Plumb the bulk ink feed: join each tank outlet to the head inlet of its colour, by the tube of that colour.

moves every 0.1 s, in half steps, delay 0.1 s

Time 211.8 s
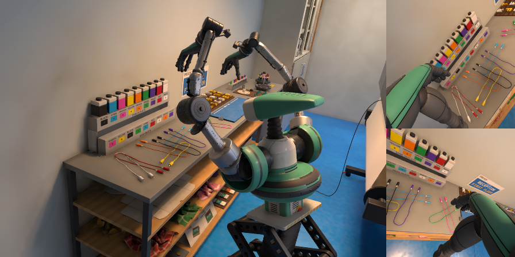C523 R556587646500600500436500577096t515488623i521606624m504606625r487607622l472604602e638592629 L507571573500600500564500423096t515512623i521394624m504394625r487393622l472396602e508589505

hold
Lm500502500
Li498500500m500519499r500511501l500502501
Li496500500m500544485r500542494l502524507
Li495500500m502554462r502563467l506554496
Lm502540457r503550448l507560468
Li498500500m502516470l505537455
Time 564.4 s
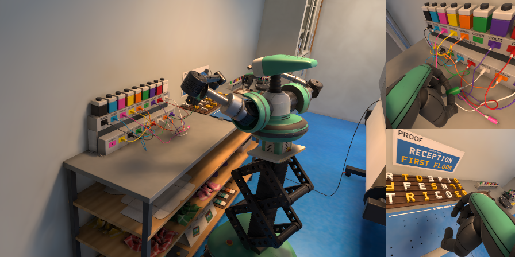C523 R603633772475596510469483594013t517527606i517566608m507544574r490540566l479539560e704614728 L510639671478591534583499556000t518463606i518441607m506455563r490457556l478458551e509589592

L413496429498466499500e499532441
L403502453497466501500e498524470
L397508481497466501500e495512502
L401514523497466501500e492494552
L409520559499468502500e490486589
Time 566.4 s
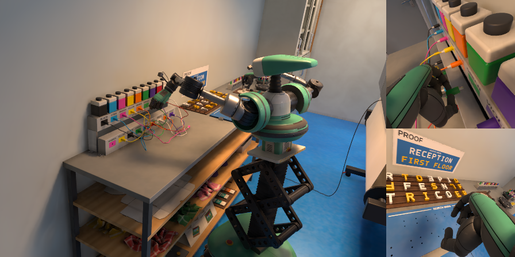C523 R603633772475596510469483594013t517527606i517566608m507544574r490540566l479539560e704614728 L456653679468593517547500588000t518463606i518441607m506455563r490457556l478458551e507599612

L484498510500502500500
L488498505
L492498503500500500500
L494498504
L493500505500498500500
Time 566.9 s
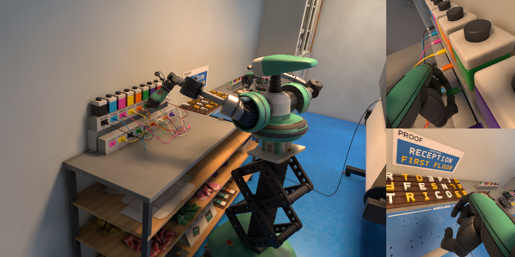C523 R603633772475596510469483594013t517527606i517566608m507544574r490540566l479539560e704614728 L451653681468593517548500588000t518463606i518441607m506455563r490457556l478458551e507600616

L489500508500494500500
L487500512500492500500
hold
L491500509
L492500507502500501500
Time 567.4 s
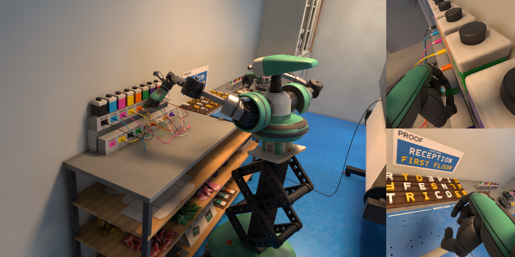C523 R603633772475596510469482594013t517527606i517566608m507544574r490540566l479539560e704614728 L450653682468593516544500590000t516463605i518441607m506455563r490457556l478458551e508601620

hold
hold
L487500512500496500500
L484500514500492500500
L480500517500492500500
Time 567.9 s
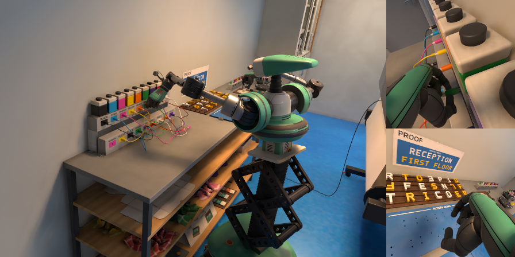C523 R603633772475596510469482593013t517527606i517566608m507544574r490540566l479539560e704614728 L450653682467593515542500591000t515462605i518441607m506455563r490457556l478458551e508601621

L477502518500492500500
hold
hold
L487500512
hold
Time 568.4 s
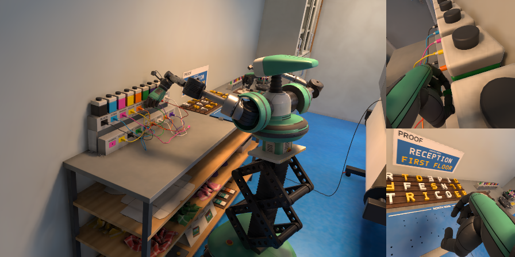C523 R603633772475596510469482593013t517527606i517566608m507544574r490540566l479539560e704614728 L449653683467593513537500593000t513461604i518440608m506455563r490457556l478458551e510603625

hold
L491500504500506500500
L496500498500510500500
L502500496500512500500
L505498494500512500500
L505498494
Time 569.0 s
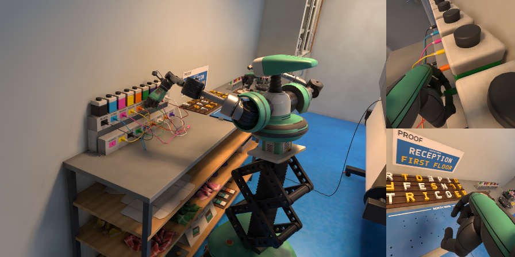C523 R603633772475596510469483594013t517527606i517566608m507544574r490540566l479539560e704614728 L449653683467593515542500591000t515462605i518440607m506455563r490457556l478458551e508602621

hold
hold
L501498498t504481487i505520487
Lt501493496i501508496
L501498498500502500500t500501500i500500501
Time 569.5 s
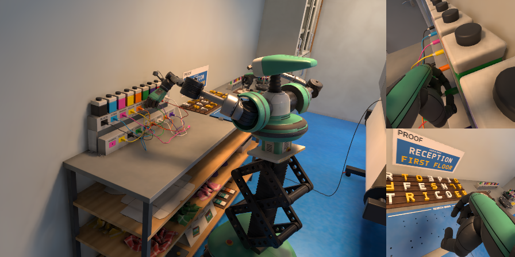C523 R603633773475596510469483594013t517527606i517566608m507544574r490540566l479539560e704614728 L449653683467593516545500589000t516462605i518441607m506455563r490457556l478458551e508601619

Lt500501500i500499500
L501500498t500501500i500498500
Lt500501499i500498499
Lt500506501i499495500m500501502r500501501l500501501
Lt501509501i499494500m500501505r500501504l500500503
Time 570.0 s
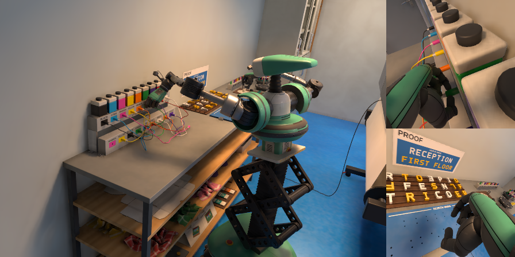C523 R603633772475596510469483594013t517527606i517566608m507544574r490540566l479539560e704614728 L449653683468593516545500589005t516466605i518438608m506455563r490457556l478458551e508601619

Lt501507501i499496500m500500506l500501504
L503498499t501502500i500499500m500500506r500501507l501502506e502490501
L512490495m500500505
L529480492m500501505r500501504l501500502
L557472489l500500502
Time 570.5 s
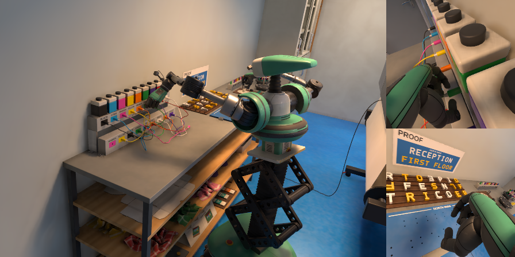C523 R603633772475596510469483594013t517527606i517566608m507544574r490540566l479539560e704614728 L451652682467593516545500589013t517473606i517433608m506456572r490459564l478460558e508600618

L582470488501504498500r500500501
L599476490501522498500r500500501
L606484495500540500500l501501501
L606490498500554500500e498482434
L605496502500564500500e500488439
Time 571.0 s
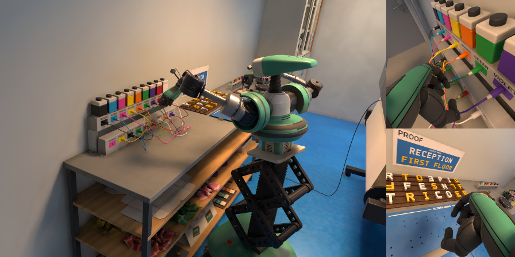C523 R603633772475596510469483594013t517527606i517566608m507544574r490540566l479539560e704614728 L474646680471593523562500578013t517473606i517433608m506456574r490460566l479461560e507595607

L606500504500568500500e500496444
L605504506501566498500e500502448
L603506510501566498500e499506457
L602512512501566498500e499506462
L602518512503566499500
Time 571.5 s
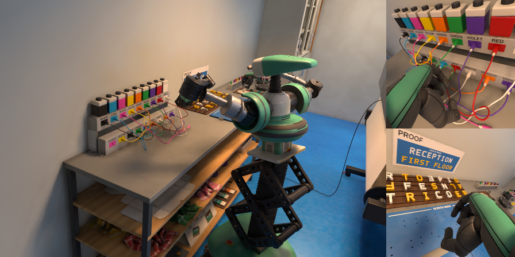C523 R603633772475596510469483594013t517527606i517566608m507544574r490540566l479539560e704614728 L502647682488593536596501529013t517473606i517433608m506456574r490460566l479461560e507594592

L598524514503566499500
L592538518501564498500
L581554521501556498500e495516502
L557576525501534498500
L528592528
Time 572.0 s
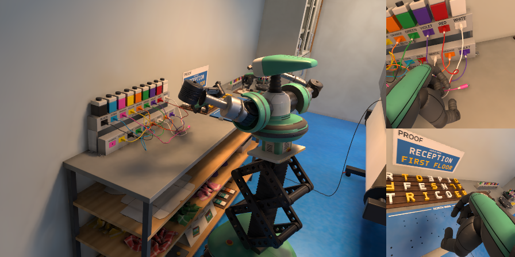C523 R603633772475596510469483594013t517527606i517566608m507544574r490540566l479539560e704614728 L526657687509592538597500476013t517473606i517433608m506456574r490460566l479461560e506597588

L493596530
L464588531e491530536
L446566526
L443542520
L453520512
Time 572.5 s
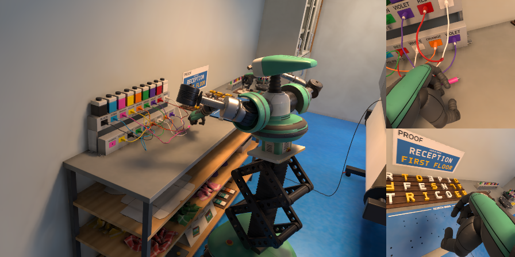C523 R603633772475596510469483594013t517527606i517566608m507544574r490540566l479539560e704614728 L521679694511592537596500474013t517473606i517433608m506456574r490460566l479461560e504605599

L470510505
L487502503
hold
hold
L497502501i500501500
L487510507t500499500
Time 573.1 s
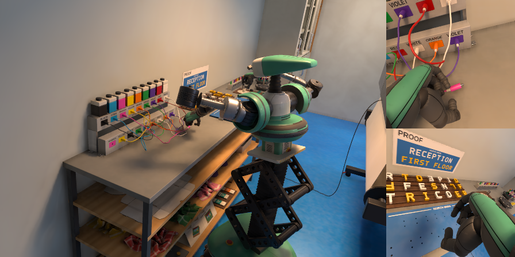C523 R603633772475596510469483594013t517527606i517566608m507544574r490540566l479539560e704614728 L516681696510592538597500474013t517473606i517433608m506456574r490460566l479461560e503607598

L478522513499502502500t501496499i501504499m500500498r500500498l500499498
L474532516t500499500i500501500m499500500r500500499l500499500e500506518
L478536513t500497499i500503499m500500499r500500499l500500499e500508518
L487528509t500498500i500502500m500500501r500500501l500500501e497518510
L495520504t500499500i500502500e497520505
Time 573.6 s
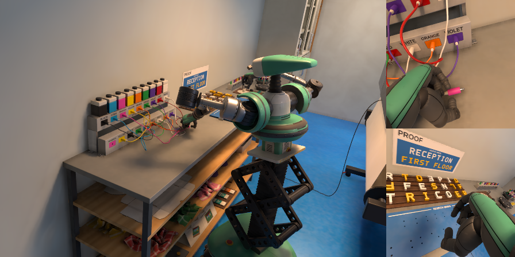C523 R603633772475596510469483594013t517527606i517566608m507544574r490540566l479539560e704614728 L510687699510592537596501473009t517470606i518436607m506457573r490460565l479461559e503608601

L497510501t501497499i501504499m500500498r500500498l500500498e498514499
Lt501496499i501505499m500500497r500500497
Lt501496498i501505498m500500497r500500497l501500497
Lt499502501i499499501m500500503r500500502l501500502
Lt500499500i500501500m500500503l500500502
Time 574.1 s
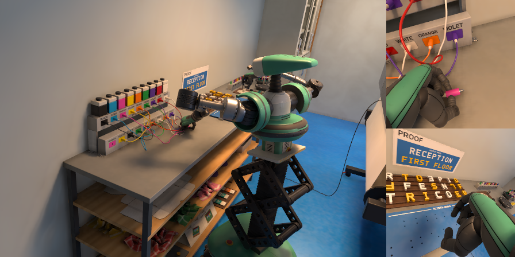C523 R603633772475596510469483594013t517527606i517566608m507544574r490540566l479539560e704614728 L510689700510592537596501473002t518466605i519441606m506457571r490460563l479461557e503611601

Lt500495499i501504499m500500499r500499499l500500499
Lt500493497i501507497r500500497
Lt500493497i501507497m500500497r500500497
Lm500500497r500500497l501499498
Lm500500497l501499498
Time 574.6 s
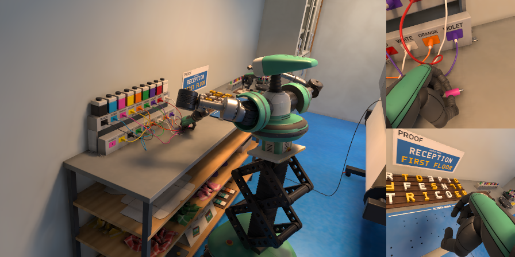C523 R603633772475596510469483594013t517527606i517566608m507544574r490540566l479539560e704614728 L510689699510592537596501473001t518466605i518442607m506457570r490460562l479461556e503611601

Lm500500497r500500497l501499498
Lt501493497m500500497r500499497l500500498
hold
Li501507497m500500497r500499498l500500498
Lt501490496i502509496m500499498r499499499l500499499
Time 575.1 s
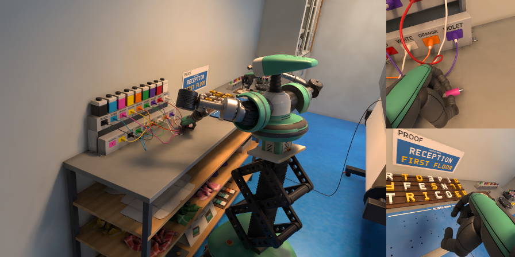C523 R603633772475596510469483594013t517527606i517566608m507544574r490540566l479539560e704614728 L510689700510592537596501473001t518465605i519442607m506457566r490459558l479460553e503611601

L502498501t502482490i503517490m500499500e497526489
Lt504473481i506524482m500499500e495552479
Li505525481r500499499l500500499e497564476
Lm500499499e500562478
Lt503474481e504560479
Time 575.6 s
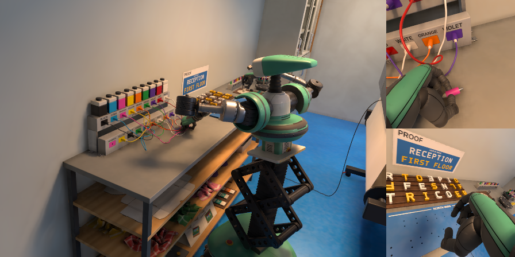C523 R603633772475596510469483594013t517527606i517566608m507544574r490540566l479539560e704614728 L510689700510592537596500473000t518464606i518442607m506455564r490458557l478459552e502620598

L500500500m500500499e506562483
Le508558484
Lt503474480i506526480l500499500e509556487
L499498502e513556488
Le516558490
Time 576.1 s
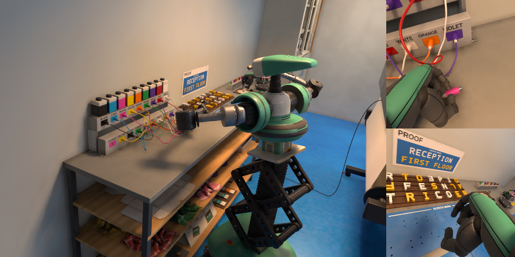C523 R603633772475596510469483594013t517527606i517566608m507544574r490540566l479539560e704614728 L510689700510592537596500473000t519463606i518441608m506455563r490457556l478459551e504635593

Le518556491
Le522558493
Le526560493
L500500500501500503500e529560497
L500500500e532562498
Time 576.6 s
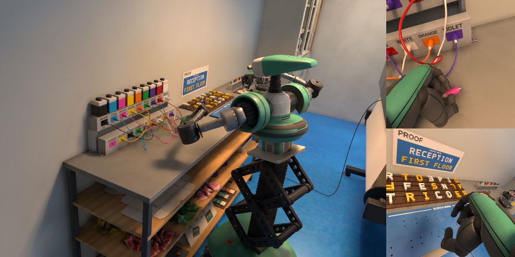C523 R603633772475596510469483594013t517527606i517566608m507544574r490540566l479539560e704614728 L510689700511592537596500473000t519463606i518441608m506455563r490457556l478458551e509650591

Le538564501
Le545564505
L500498500e550564508
Le554564512
Le559564517
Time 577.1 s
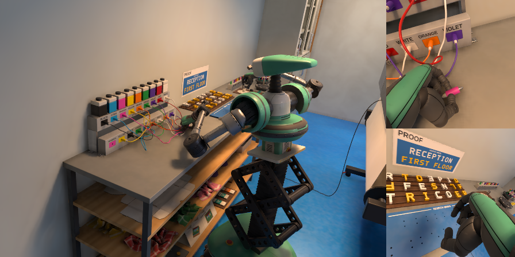C523 R603633772475596510469483594013t517527606i517566608m507544574r490540566l479539560e704614728 L510689700510592537596500473000t519463606i518441608m506455563r490457556l478458551e519667592

L501500503e566562520
Le572556526
L500498500e576552527
Le580548532
L500498500e577540535
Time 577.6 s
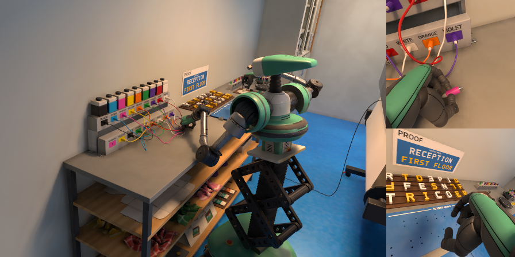C523 R603633772475596510469483594013t517527606i517566608m507544574r490540566l479539560e704614728 L510689700510592537596500473000t519463606i518441608m506455563r490457556l478458551e537682597

L500486500e545520530
L505470498
L526452489
L547442474500496500500
L558450458500484500500
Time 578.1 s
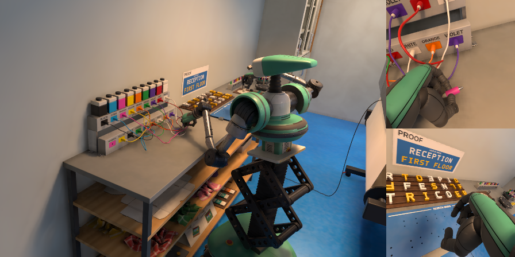C523 R603633772475596510469483594013t517527606i517566608m507544574r490540566l479539560e704614728 L512684699510592537596500473000t519463606i518441608m506455563r490457556l478458551e547687604

L553462444500472500500
L526458437500464500500
L493446434500462500500e503498520
L471442438500462500500e553506559
L463444441498464499500e605508594
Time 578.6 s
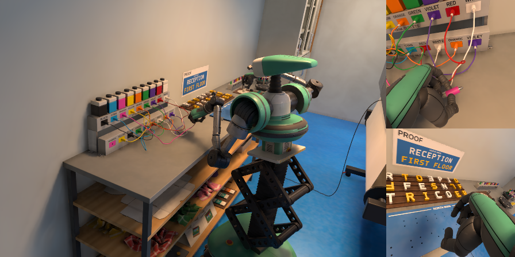C523 R603633772475596510469483594013t517527606i517566608m507544574r490540566l479539560e704614728 L520671684500592539600501497000t519463606i518441608m506455563r490457556l478458551e551689605

L460452437496462498500e603496597
L457458431497460501500e567484579
L453464424497460501500e537480559
L451470421497460501500e514480548
L451476421497460501500e496484534
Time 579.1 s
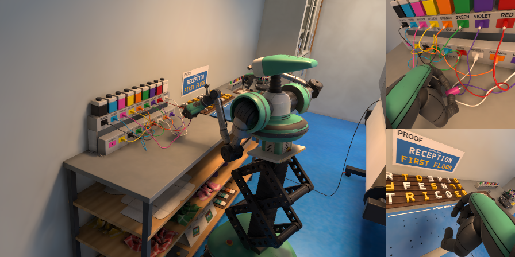C523 R603633772475596510469483594013t517527606i517566608m507544574r490540566l479539560e704614728 L509659667489592537595500530000t519463606i518441608m506455563r490457556l478458551e570687626

L451482421499460502500e484488523
L451486421499460502500e475490514
L449490420497462501500e467492508
L449494420497462501500e462494501
L449498420499460502500e461496493
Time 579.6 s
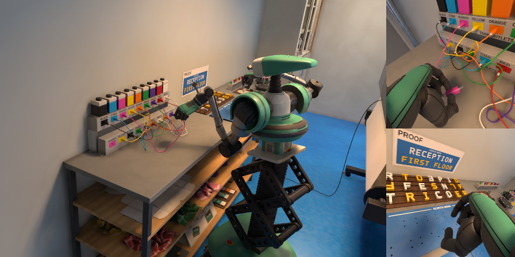C523 R603633772475596510469483594013t517527606i517566608m507544574r490540566l479539560e704614728 L496655646478593530579499561000t519463606i518441608m506455563r490457556l478458551e566684632

L449502420499460502500e458498485
L450504423500462500500e456498480
L450510423500462500500e456500475
L450512423499462502500e457502469
L447518419497468501500e459504461
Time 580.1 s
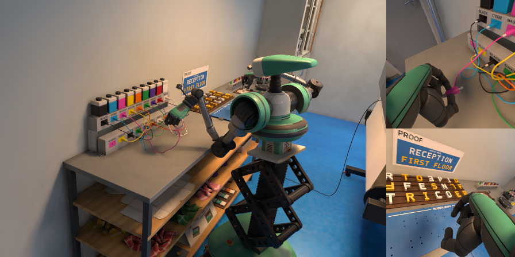C523 R603633772475596510469483594013t517527606i517566608m507544574r490540566l479539560e704614728 L482656625469593521553499585000t519463606i518441608m506455563r490457556l478458551e555683629

L444522415498480499500e468504461
L443530415500490500500e479504467
L443534415e484506465
L441538418e482508452
L437540421e479506453
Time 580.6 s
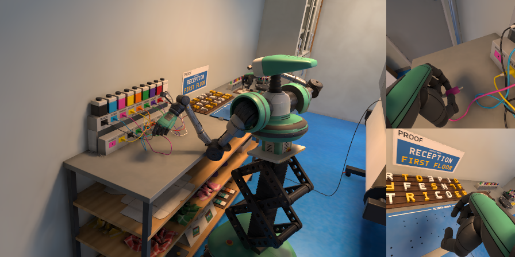C523 R603633772475596510469483594013t517527606i517566608m507544574r490540566l479539560e704614728 L467663603467593515538499592000t519463606i518441608m506455563r490457556l478458551e547684619

L428542430e476498463
L419542443
L497502501500500500500
hold
hold
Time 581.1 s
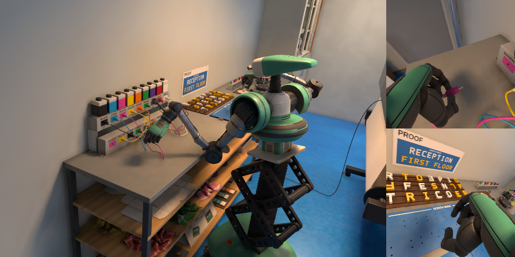C523 R603633772475596510469483594013t517527606i517566608m507544574r490540566l479539560e704614728 L460668593467593515538499592000t519463606i518441608m506455563r490457556l478458551e544684614

hold
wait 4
L500502500
R500494500
R501486498e502482496 L500502500e510490498
R501478498e505468494 Le517482497
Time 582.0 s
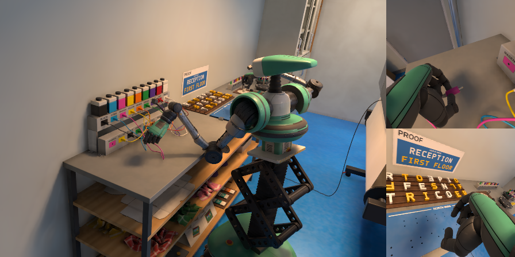C523 R603633772475596510469483594013t517527606i517566608m507544574r490540566l479539560e704614728 L459668593467593515538499592000t519463606i518441608m506455563r490457556l478458551e545684614

R503470499e506456492 L500500500e524476497
R503470499e505452491 Le528474494
R500464500e505442491 Le530468493
R500464500e505434489 Le532464494
R502460501e506430488 Le532462494
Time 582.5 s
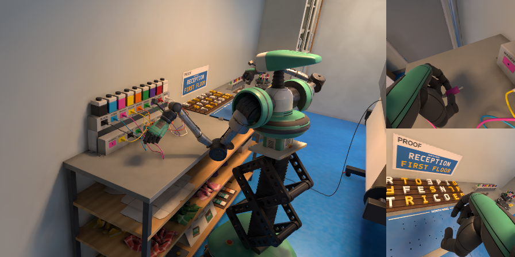C523 R603625772475596510469483593013t517527606i517566608m507544574r490540566l479539560e705602726 L459668593467593515538499592000t519463606i518441608m506455563r490457556l478458551e550678613

R500458500e504430488 Le530462493
R500460500e504430488 Le529462492
R500462500e504432488 Le524462492
R500464500e503438490 L498500499e522464493
R500470500e500446491 L500500500e518468496
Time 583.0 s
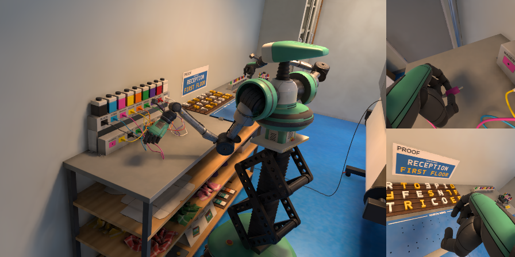C523 R603614772475596510469483593013t517527606i517566608m507544574r490540566l479539560e705584723 L459668593467593515538499592000t519463606i518441608m506455563r490457556l478458551e558668611

R499476502e499454493 L501498498e513474496
R499480502e499462493 Le509480496
R499488502e500474496 L500498500
Re499486497
R500498500
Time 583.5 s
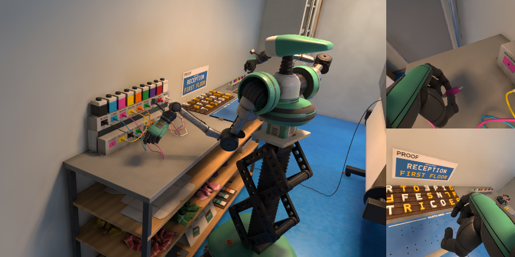C523 R603608772475596509469483593013t517527606i517566608m507544574r490540566l479539560e705572722 L459668593467593515538499592000t519463606i518441608m506455563r490457556l478458551e562662610

hold
hold
L489502495e489502481
L475510487e478504460
L451524482e463500436
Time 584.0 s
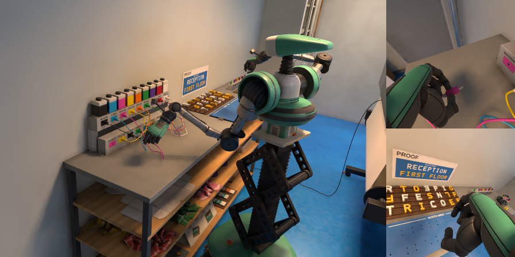C523 R603608772475596509469483593013t517527606i517566608m507544574r490540566l479539560e705571721 L459669593467593515538499592000t519463606i518441608m506455563r490457556l478458551e561662609

L430532482500502500500e447492424
L415534490e434480440
L410530501e432472474
L419522510
L435514516499500502500
